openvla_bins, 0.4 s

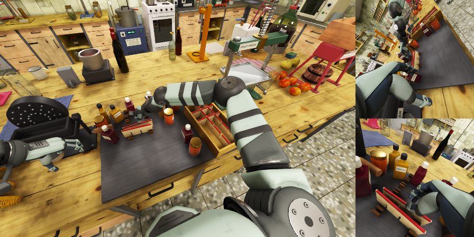R -206 10 680, -37 75 55, -40 -66 63, 9, tips 13 28 104, 20 50 105, 5 50 105, -8 34 56. L -366 134 437, 0 64 77, -59 62 -51, 70, tips 12 2 105, 20 -80 105, 6 -81 105, -8 -34 55. Base. Head -21 50. Camera 629, 0 -64 -77

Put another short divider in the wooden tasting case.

128 139 140 128 128 128 27 128 129 128 128 126 128 128 128 128 128 128 128 128 128 128 128 128 128 222 128 128 128 128 128 128 128 128 128 128 128 128 128 128 128 128 128
